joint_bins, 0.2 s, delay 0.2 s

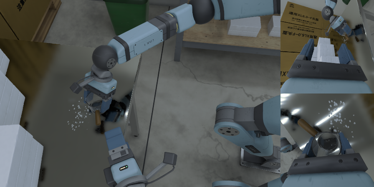R joints 61 14 -63 71 -112 67 -22, 729 -5 786, 20 48 -85, 92 -38 0, 61. L joints 73 61 -84 116 -44 7 -144, 592 177 965, 48 -87 -14, -14 9 -99, 70. Torso joints 172. Camera 475 363 1550, 13 -48 -87, -98 -17 -5

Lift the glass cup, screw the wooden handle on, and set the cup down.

128 128 128 128 128 128 128 216 128 128 128 128 128 128 128 191 128
